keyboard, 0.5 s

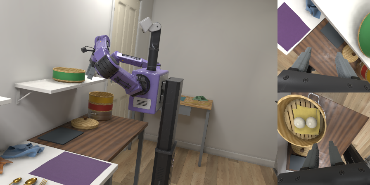R -176 324 2161, 1 99 -14, 97 2 22, 28. L -270 208 1516, -30 95 4, -30 -13 94, 64. Base. Camera 1457, 2 18 98, 99 -11 0

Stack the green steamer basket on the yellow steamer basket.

R> a33 r84 s57 i4 q10 j1
